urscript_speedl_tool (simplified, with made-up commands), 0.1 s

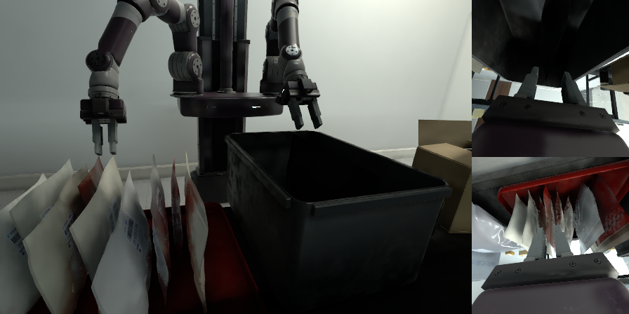R -313 183 564, 15 86 -48, 96 0 29, 21. L 203 122 658, 18 77 -62, 96 -1 28, 47. Camera 394, 1 32 95, 100 -3 0

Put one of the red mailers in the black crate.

right: speedl(in_tool([-0.016, 0.001, 0.093, 0.00, 0.00, 0.00]), a=5)
right: rq_move(199)
left: speedl(in_tool([0.164, 0.062, -0.169, -0.03, 0.62, -0.02]), a=5)
left: rq_move(129)
